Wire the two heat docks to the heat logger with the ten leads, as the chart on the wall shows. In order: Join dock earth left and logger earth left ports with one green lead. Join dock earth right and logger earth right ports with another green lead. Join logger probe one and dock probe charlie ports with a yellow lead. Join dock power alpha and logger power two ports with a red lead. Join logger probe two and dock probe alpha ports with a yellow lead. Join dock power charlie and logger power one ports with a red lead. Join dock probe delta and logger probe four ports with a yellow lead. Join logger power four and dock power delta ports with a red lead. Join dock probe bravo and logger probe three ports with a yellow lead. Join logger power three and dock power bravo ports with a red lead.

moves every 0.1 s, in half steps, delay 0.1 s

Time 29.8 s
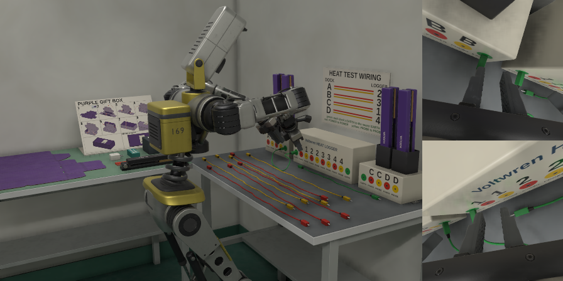C513 R597628738539581544526536411024e575561647 L581629771559581502552464423024e482559779

R548492398498536500500 L518490459504464502500
R548498398496536500500 L522494460502464502500
R548500398496536500500e517480447 L520498460500466502500
R545502400496536500500e513478447 L518500459502466502500
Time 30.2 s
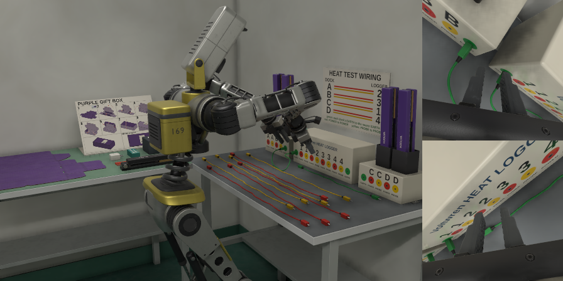C513 R607626716549581531502535406024e581554634 L585627762554582519571467438024e491555776

R543504400496536502500 L516502459502464502500
R546504398496536502500 L516504459502464502500
R546508398498534500500 L516506461502466504500
R545508400498534500500 L516506461502468504500
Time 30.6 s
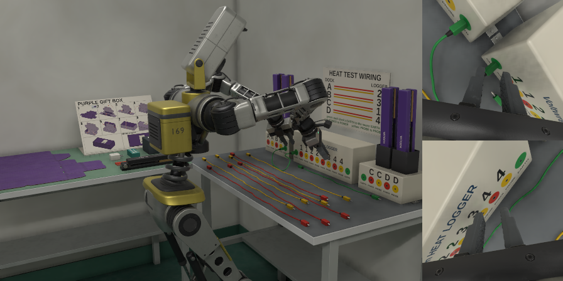C513 R617627694555582515476533409024e583551622 L589627753546582534586469458024e504555769

R545508402496534502500 L514510461500468502500
R545510402496534502500 L514512461500466502500
R545512402498534502500e502500456 L515512463500466504500
R543516400498534502500e503512450 L513514463502468504500
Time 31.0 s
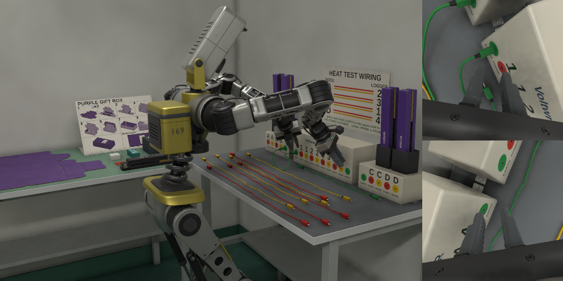C513 R627629672556583499453531417024e585551610 L592629745534583544594472481024e517556760

R541516401498534502500e503528444 L511516463502468504500
R541520401498534502500 L512518461500468502500
R539522407498530500500 L511520465500472502500
R534522419498526500500 L509522471500474502500
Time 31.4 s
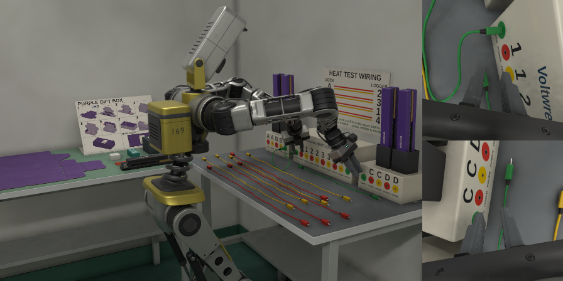C513 R636633650553583484433529431024e585555599 L595633736520584551596474505024e527561748

R526520434498522502500 L506520476500478502500
R521514450498518502500e500522482 L506516482500484502500
R511508473e499518486 L503508490
Re500508496 L500502496
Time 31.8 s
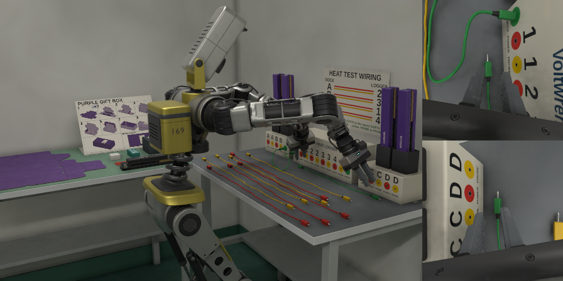C513 R642637637549583475423527442024e585559593 L596637732511584553595476519024e532566738

hold
hold
R506510499 L501510508500498500500
R513520495 L503520514
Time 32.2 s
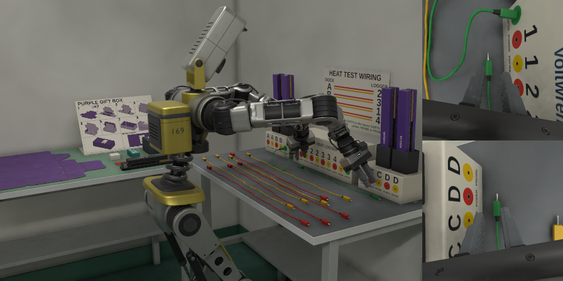C513 R642637637549583475424528442024e585560592 L596637732511584553595476519024e533566738

R515530493500498500500 L503530514500496500500
R513532493 L503534512
R509530495 L503530508500498500500
R504526498 L502526504
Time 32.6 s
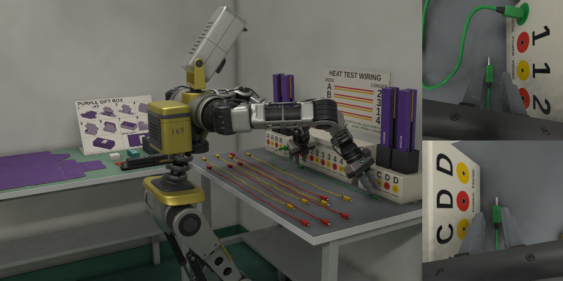C513 R645644635549583475424527441024e585564593 L597644735509584554595476521024e533570737

R502522500 L500520502
R502516500 L500516502
R500508500 L500508502
hold
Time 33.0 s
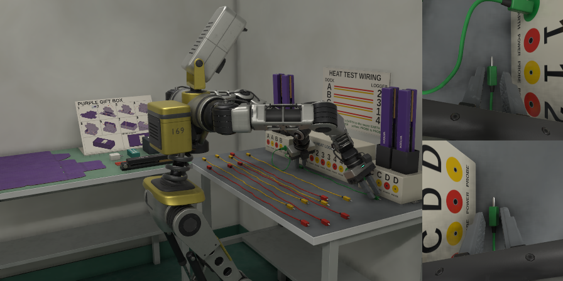C513 R645648635549583475424528441024e586566595 L597648735509584554595476522024e533573736

hold
R500500500500500500476 L500500500500500500476
hold
hold
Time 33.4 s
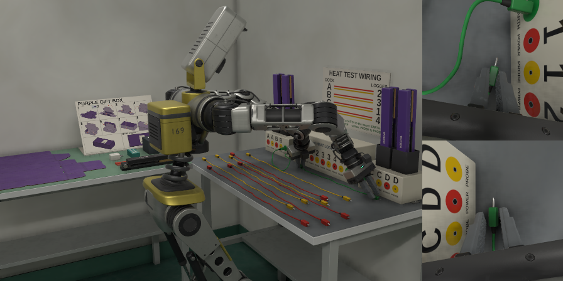C513 R645647635550583475424528441012e586566595 L597648735509584554595476522011e533573736

hold
hold
hold
R494478503500490500500 L505476484500510498500
R487454507500480500500 L511452467500520498500
